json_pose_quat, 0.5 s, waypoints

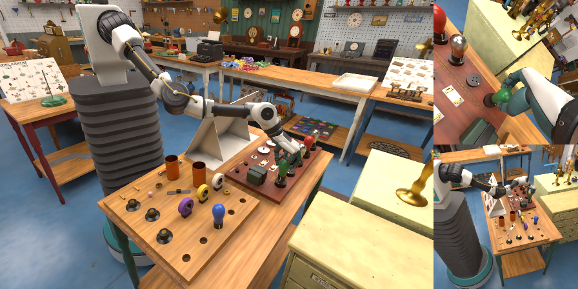R 435 -693 102, -2 0 -100, 64 -77 -1, 31, tips 15 22 125, 24 67 125, 6 69 125, -10 42 56, -22 42 51. Base. Camera -149 -1147 597, 45 73 -51, 86 -51 1
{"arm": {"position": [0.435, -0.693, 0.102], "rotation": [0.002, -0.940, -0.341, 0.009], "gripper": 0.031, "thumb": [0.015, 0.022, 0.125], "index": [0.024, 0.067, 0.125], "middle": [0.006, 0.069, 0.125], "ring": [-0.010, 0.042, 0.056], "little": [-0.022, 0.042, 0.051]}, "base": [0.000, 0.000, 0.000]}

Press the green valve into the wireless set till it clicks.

{"arm": {"position": [0.433, -0.692, 0.092], "rotation": [0.002, -0.939, -0.344, 0.010], "gripper": 0.016, "thumb": [0.016, 0.038, 0.121], "index": [0.023, 0.059, 0.123], "middle": [0.006, 0.062, 0.123], "ring": [-0.010, 0.041, 0.057], "little": [-0.021, 0.040, 0.052]}, "base": [0.000, 0.000, 0.001]}
